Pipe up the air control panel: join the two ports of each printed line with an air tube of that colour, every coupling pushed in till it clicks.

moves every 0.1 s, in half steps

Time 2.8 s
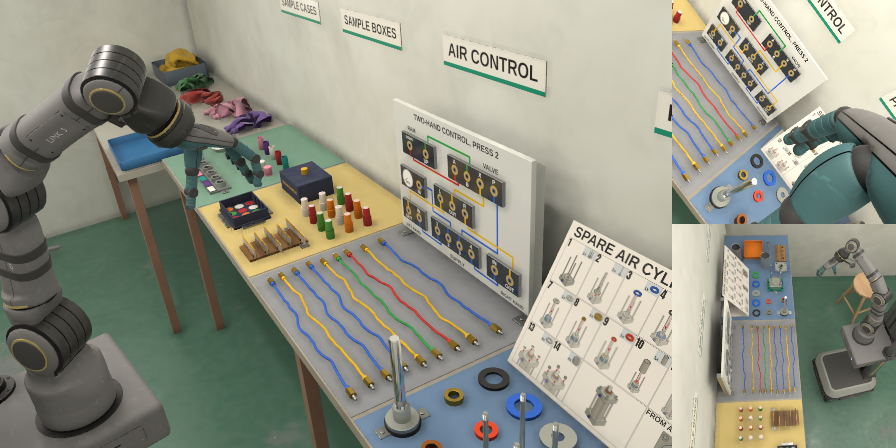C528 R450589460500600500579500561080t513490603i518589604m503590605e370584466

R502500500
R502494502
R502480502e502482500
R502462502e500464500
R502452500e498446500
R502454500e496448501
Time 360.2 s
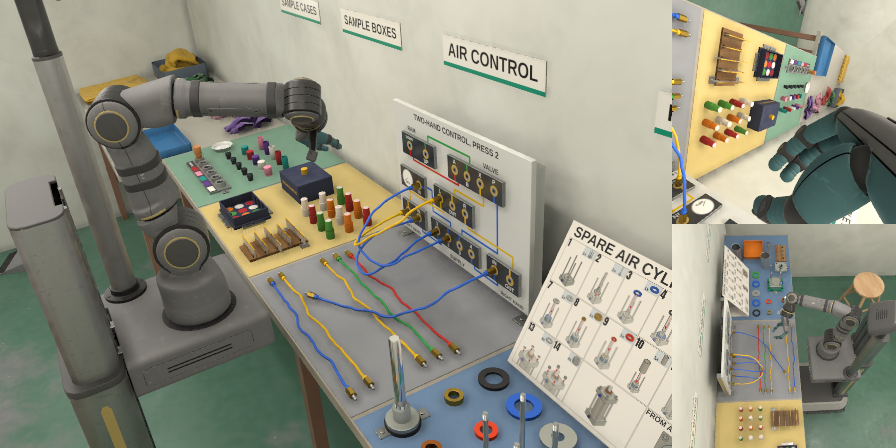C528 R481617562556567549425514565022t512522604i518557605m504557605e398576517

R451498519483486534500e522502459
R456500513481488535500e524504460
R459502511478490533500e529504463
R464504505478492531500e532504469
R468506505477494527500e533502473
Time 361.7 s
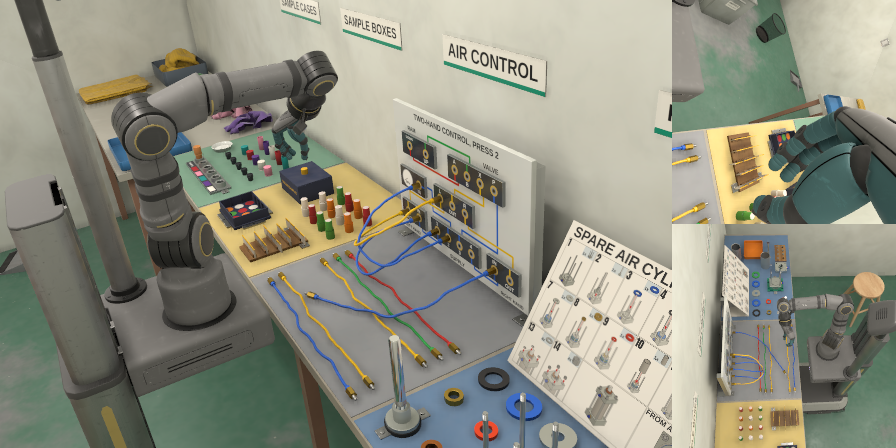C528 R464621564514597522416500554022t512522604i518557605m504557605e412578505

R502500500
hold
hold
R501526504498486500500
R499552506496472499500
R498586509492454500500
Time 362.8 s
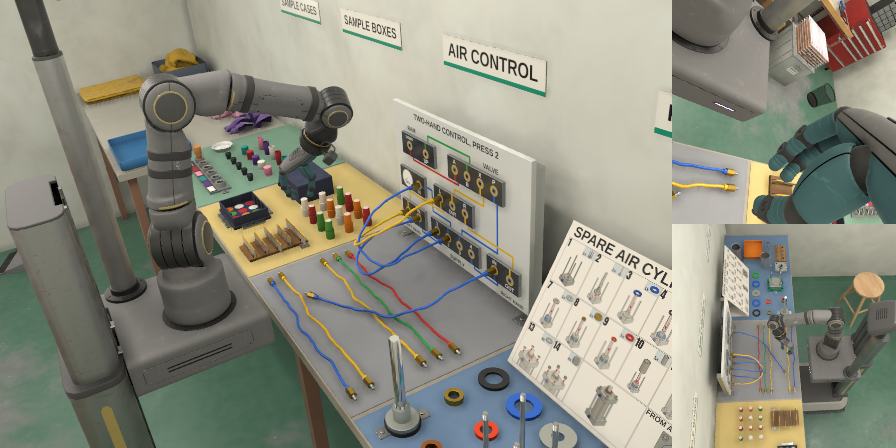C528 R462646567506598517401504510022t512522604i518557605m504557605e416576532

R499620513487436499500
R497620513489436498500e516546613
R497620513489436496500
R496620511489436496500
R496620511487436497500
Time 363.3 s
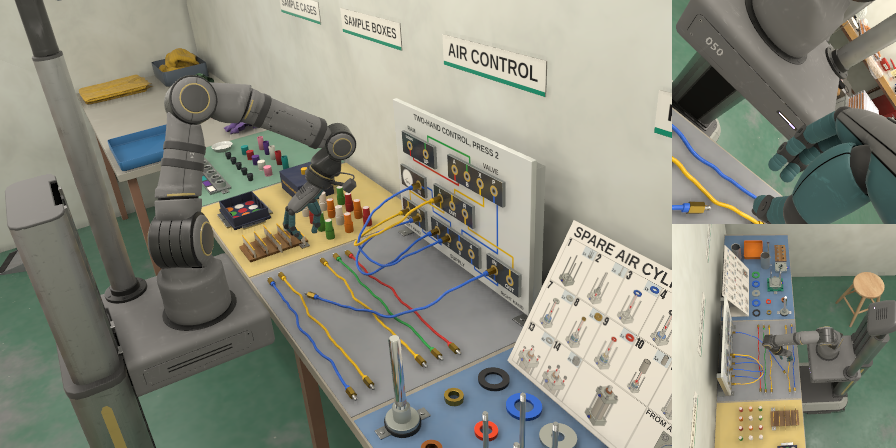C528 R461671569501599510406504465022t512522604i518557605m504557605e419586556

R496620511487436499500
R495618513487436499500
R495614513489438498500e486574579
R494598511491446498500e473576575
R497580507493456497500e467570564
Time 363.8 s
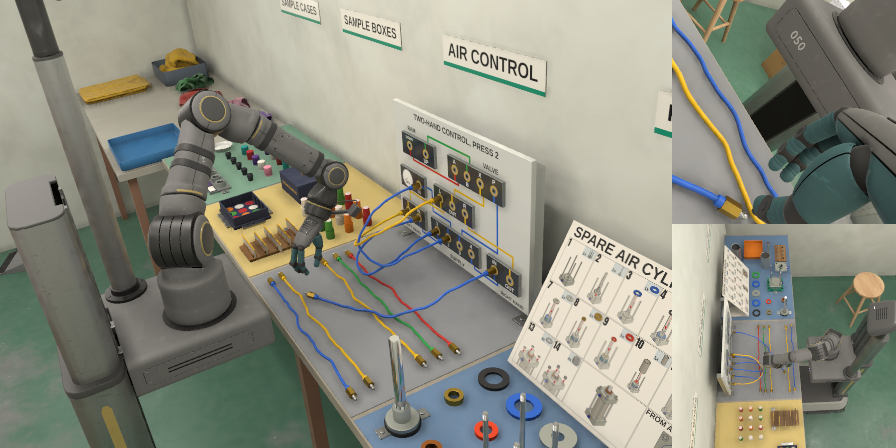C528 R460695571499600502430500428022t512522604i518557605m504557605e419599572

R499550504496472499500e476546540
hold
hold
hold
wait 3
R502498498
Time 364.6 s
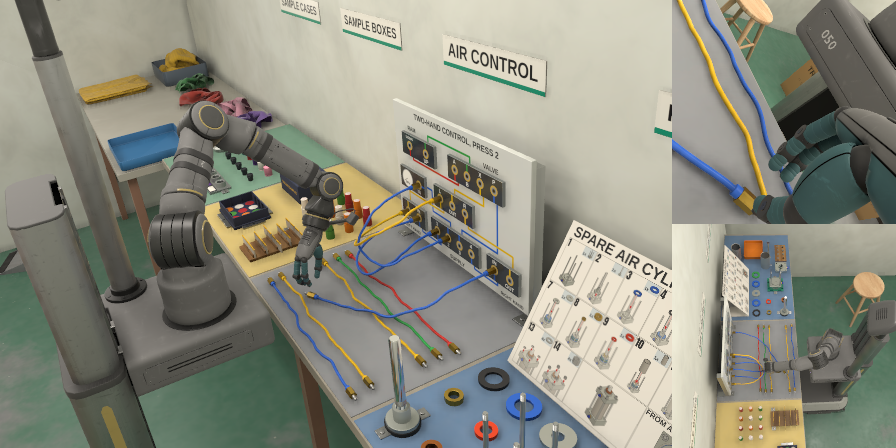C528 R460702572499600500440499420022t512522604i518557605m504557605e416605577

hold
hold
R500512498499500496500
R498524500499500494500
R496536501498500492500
R496540501496500493500
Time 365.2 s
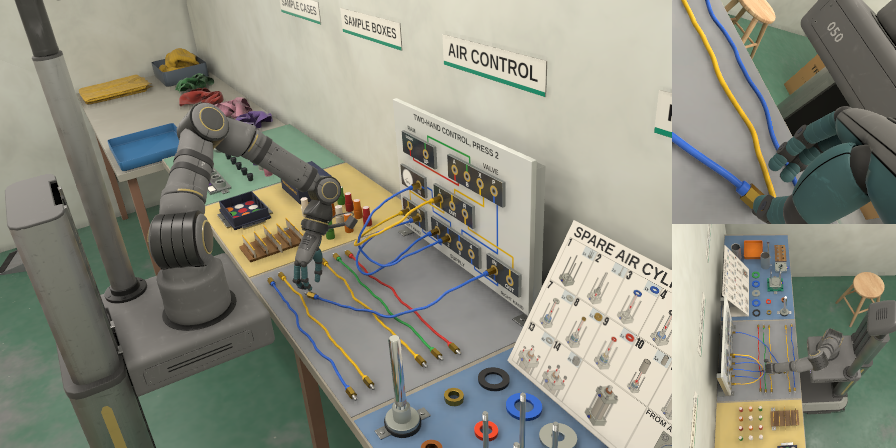C528 R460705572503600499440501420022t512522604i518557605m504557605e416607578

R498540500
R502538502
R508528509
R513518514
R508516511
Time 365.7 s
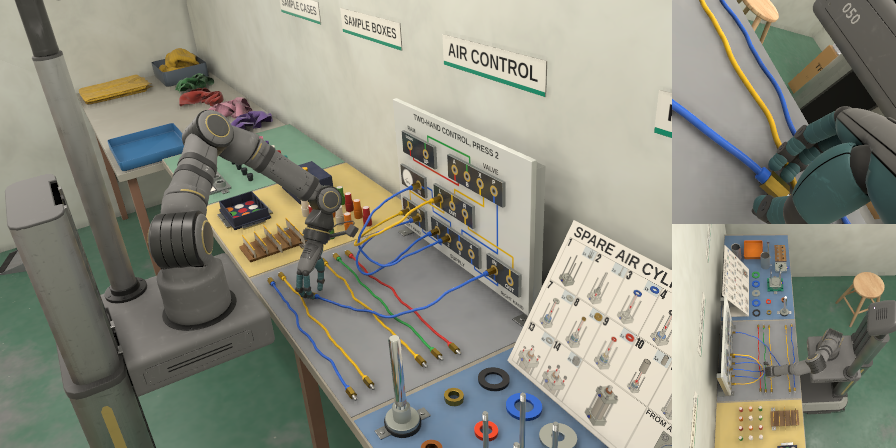C528 R460711573504600498440501420022t512522604i518557605m504557605e417612581

R502520502
R499518494
hold
hold
hold
Rt500505500i500496500m500497501
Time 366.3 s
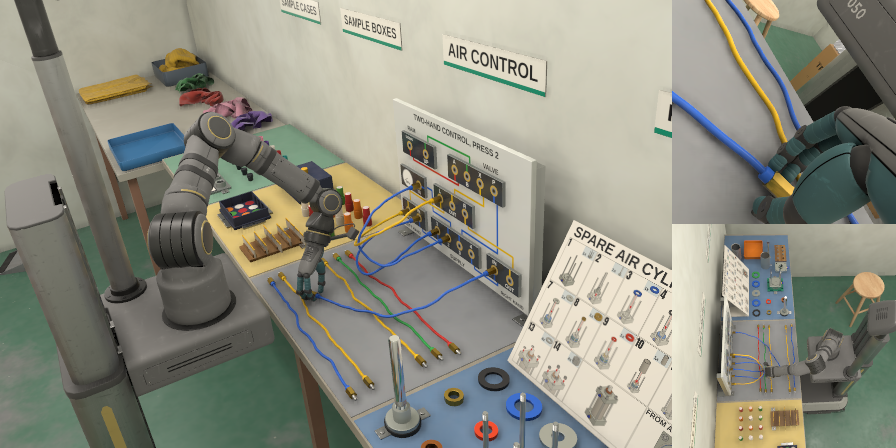C528 R460713574504600498440501420022t512521604i518556605m504556604e417613581

hold
R502508500i500496500m500497501
Rt500506500i500495500m500496500
Rt500507500i500496500
Rm500495500
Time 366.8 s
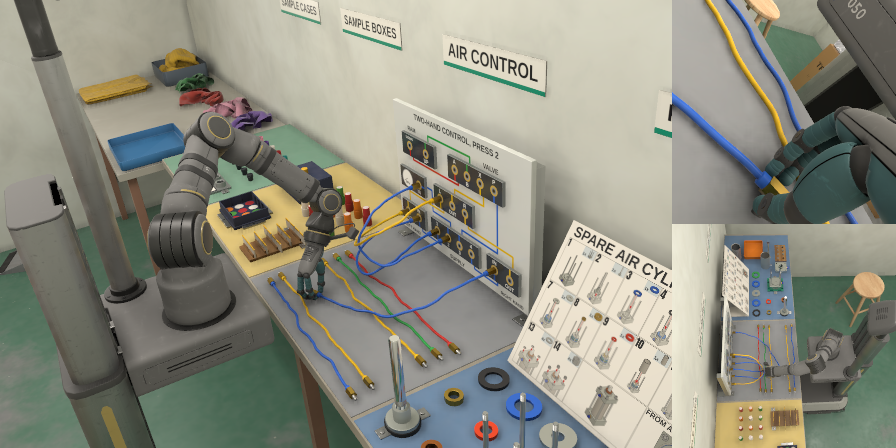C528 R460713574504600498440501420015t512523605i518550605m504552605e417613581

Rt500508499m500495500
Rt501509497i499495498m500500499
Rt502516495i499491497m500498499
Rt502521492i499488495m500497498
hold
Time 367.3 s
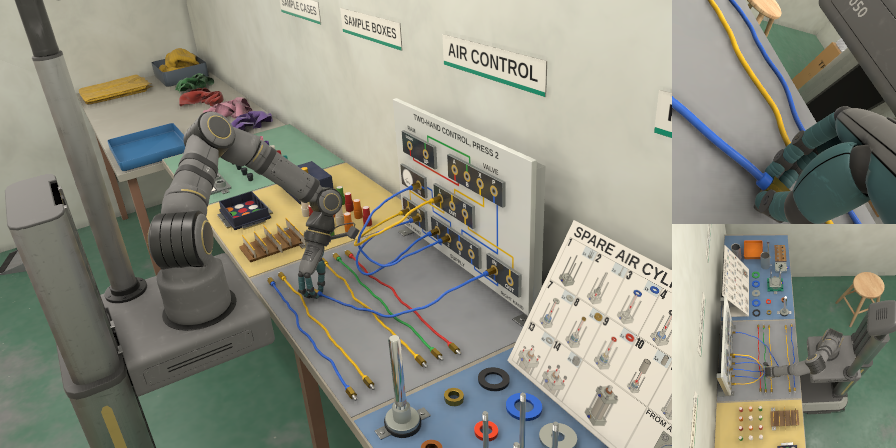C528 R461713574505600499440502420010t512525604i517547605m504549604e417613581

Rt502521493m500497499
hold
R497506495
hold
hold
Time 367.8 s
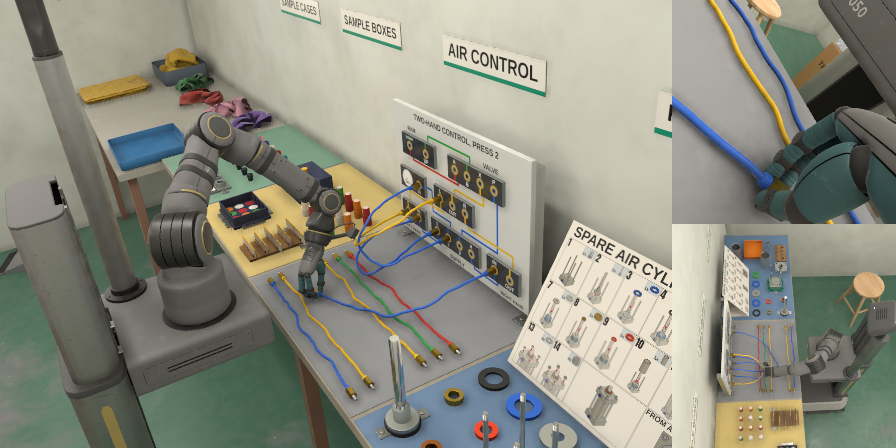C528 R461713574505600499440502420009t512526604i517547605m504548604e417613581

R499484494
R507460492500506502500
R527444490504520501500i499488495m500496498
R550440487508538500500t502512496i499491497m500497498
R568452484510552500500
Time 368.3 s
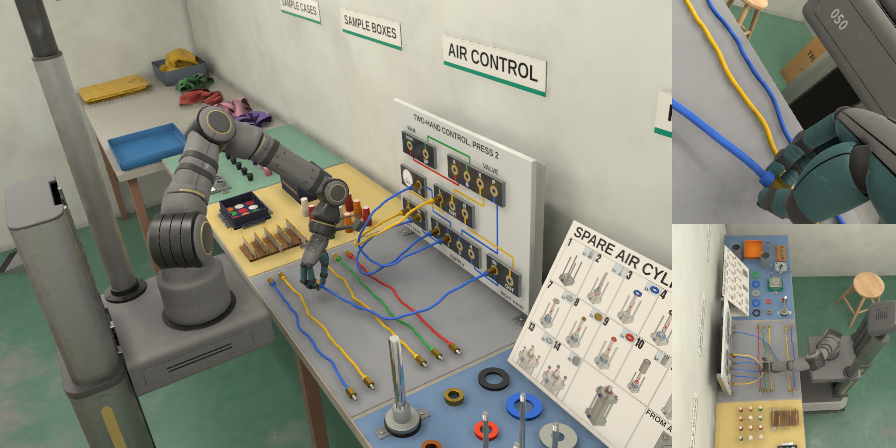C528 R465705573504600500430503428008t512528604i517549605m503549604e419609579

R576462484511558502500i500490497
R578472482513560501500
R580476481513560501500
R580476481512560499500
R580476481512560499500
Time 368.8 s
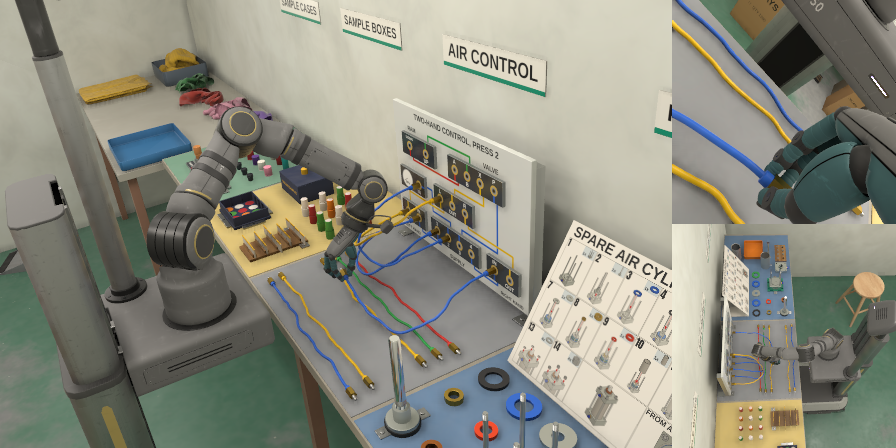C528 R481700570505600506407507464008t512528604i518549606m503550604e434610574

R578478482512560499500
R578478482514562497500
R578478482513562495500
R578478482513560493500
R578478482513560493500
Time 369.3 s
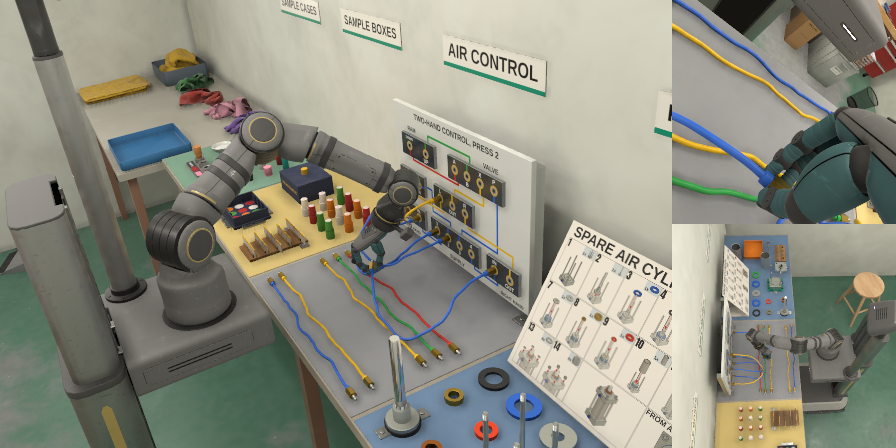C528 R495696567511599512401510502008t512528604i518549606m503550604e447611567

R578478483511560492500
R578478483511560492500
R580480483510560490500
R580480483510560490500t501511497i499489496
R581482485510560488500
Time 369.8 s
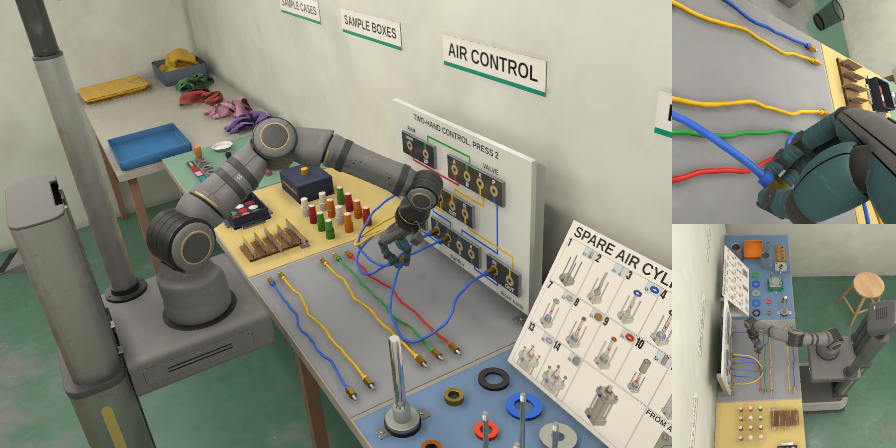C528 R512691564521597512411514544008t512528604i518549606m503550604e455612559

R582484491510560488500t502512497m500496499
R585488496508560488500i499490496
R590496508508560490500t502514496i499489496
R592504519507558492500t502516494i499488495m501496498
R586510529505552493500t502518493i499487494m501495498
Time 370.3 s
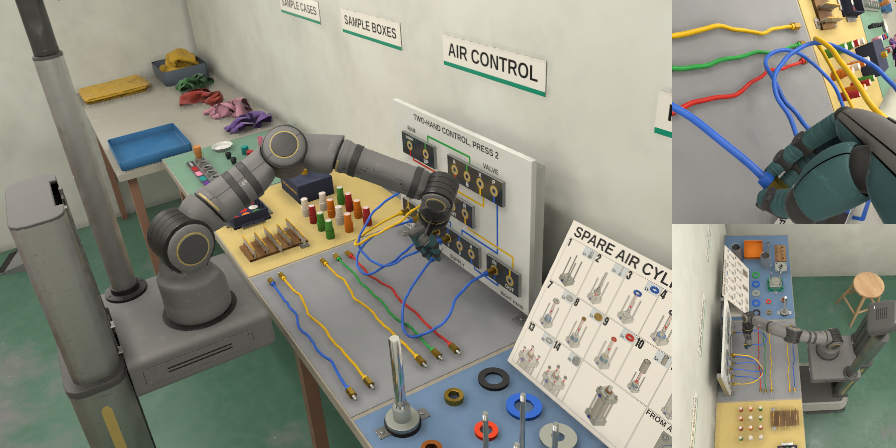C528 R531690565532594505442516580008t512528605i517548605m503549604e460615554

R574514531503542495500
R548512523501526496500
Rt502517494
R507502505
Rt502511496i501490496m500497498
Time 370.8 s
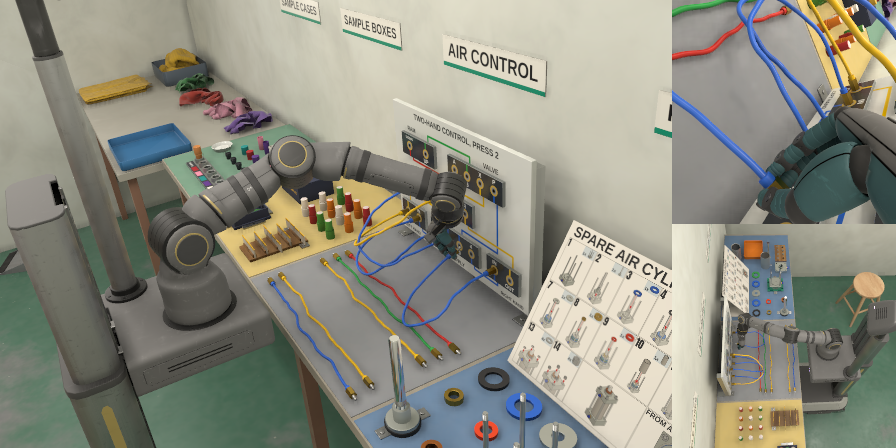C528 R539691568535594500455516588008t512528604i517548605m504549604e463620553

hold
Rm500497499
Rt501513497
R502502498
R509514494498496500500
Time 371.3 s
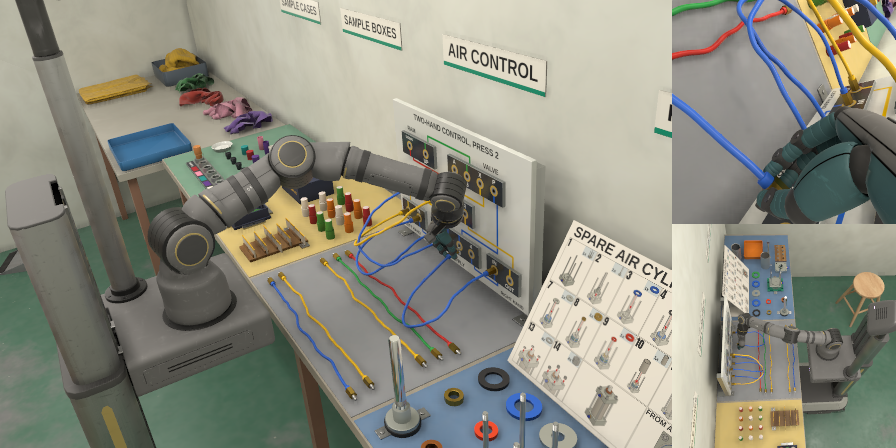C528 R539691568535594501454516587008t512527605i519547605m504549604e463620553

R517526492498492500500
R525534493496488503500
R530530498498488502500
R531520504
R528510506500496500500t502514496m500496498
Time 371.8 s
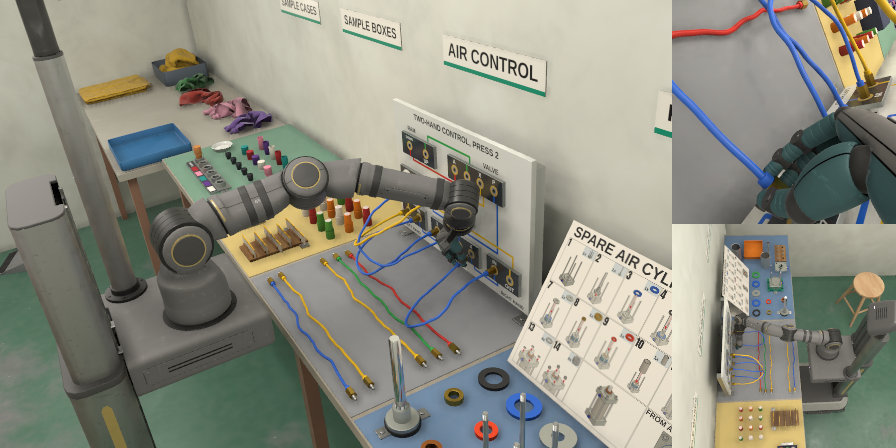C528 R544697568534594501449517584008t512527605i519547605m504549604e468630547

R518502506
R509500504
Rt502514495
Rt501515495i498489496
Rt501517494i498488495m500496498
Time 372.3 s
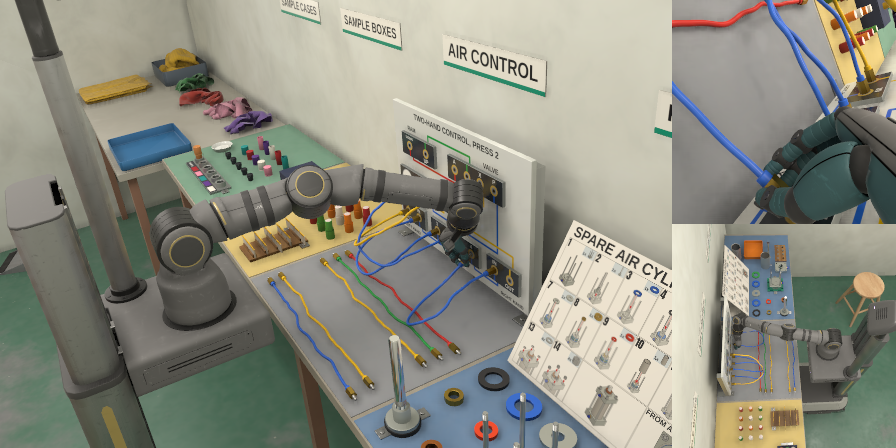C528 R546697568534594501448517584008t513528605i519548605m504549604e470634544

Rt501517494i498487495m500495498
Rt500514495i499489496m500496498
R502496500t500512496i499490496m500497498
R502492500t500510497i499491497m500497499
R500488500t499509497i498492497
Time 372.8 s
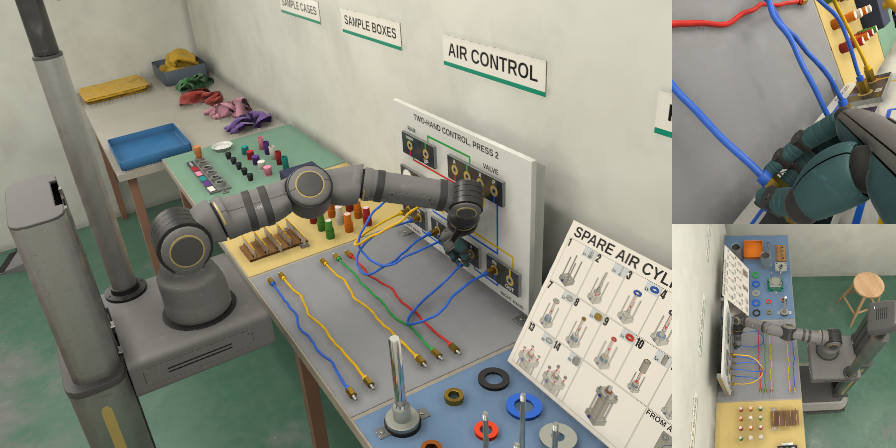C528 R546697568534594501448517584008t513528605i519549606m503549604e470634544

R500486500t499508497m500497499
R498484500t499507498i499492497
R500484500
R500484502
R502486502m501498499
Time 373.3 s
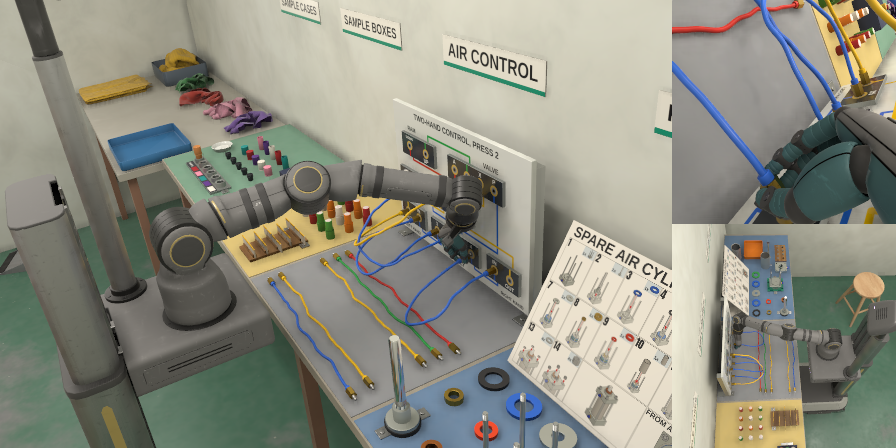C528 R545695568533594501448517584009t513527605i519549606m503549604e469632545

Rt499507498i499493497
hold
hold
hold
R502498500
Rt499510497i499490496m500497498
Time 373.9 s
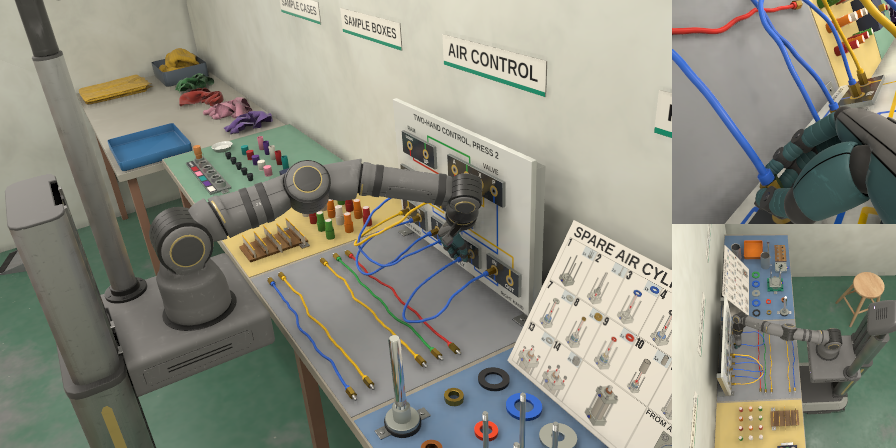C528 R545694568533594501448517584009t513527605i519549605m504549604e469631545

R502498500500504498500t500520492i498483493m500493497
R504498499500506498500t502531485i498477488m500490494
R506496501502510498500i498476488
R511496502502510498500t503530485m500490495
hold
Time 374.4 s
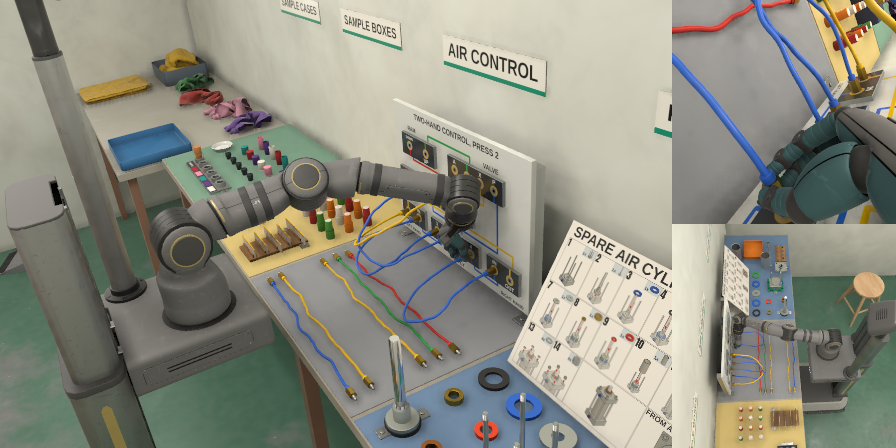C528 R545694568534594500452517586007t512529604i518549605m503549603e468630546

R513496503
R513496501m501489494
R513496503
R513496503
R513496503
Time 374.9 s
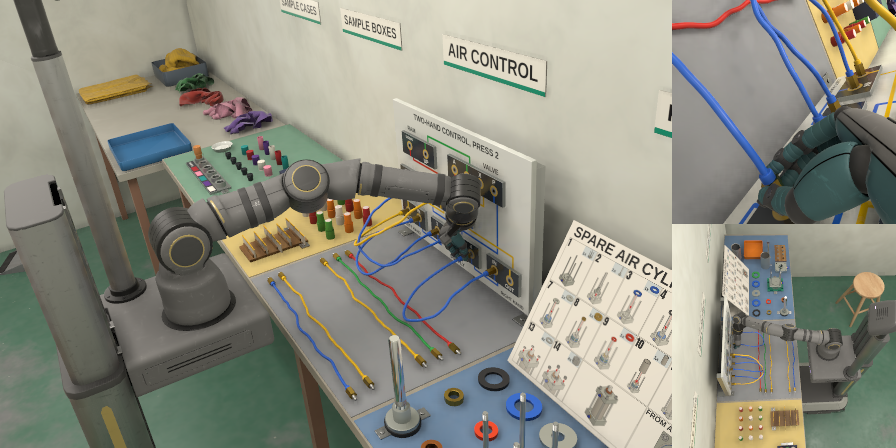C528 R546694569534594499453517586007t512530604i518549605m503549604e469631546

R513496501
R513498501
Ri499474486
Rt500528486
hold
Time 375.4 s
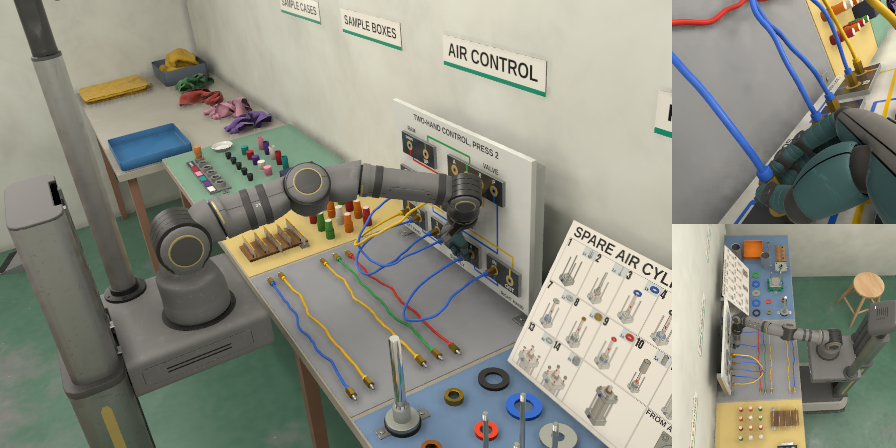C528 R547694569534594500453517586007t515529604i518549606m503549603e469632545

hold
R504498497t499515494i499486494m501494497
R501498496t500501500i499500500m500499500
R499498494t500499500i500501500m500501500
Rt500499500i500501500m499501500
